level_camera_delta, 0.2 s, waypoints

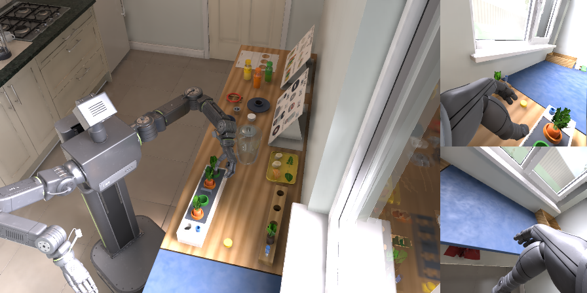R -453 1194 538, 0 100 0, 72 0 -69, 81, tips 13 -10 103, 18 89 104, 3 90 105, -11 90 102, -24 88 86. L 1 1218 1041, -51 68 -53, -73 0 69, 46, tips 13 -10 104, 20 -69 105, 5 -69 105, -8 -34 56, -18 -33 50. Base. Camera 2306, 0 71 70, 100 0 0

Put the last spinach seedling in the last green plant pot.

R500500500 L528516477501501499501t500500500i500500500m500500500r500500500l500500500 B500500500
